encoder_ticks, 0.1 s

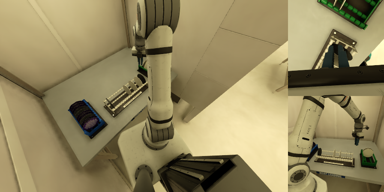R joints 17 23 101 1 56 19, 558 -151 189, 0 1 -100, -59 -81 -1, 9. Torso joints 484. Camera -14 117 682, 48 -25 -84, -46 -89 0
2242,2313,3192,2054,2690,2264,9,484

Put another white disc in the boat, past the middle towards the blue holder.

2291,2395,3064,2052,2736,2420,9,484
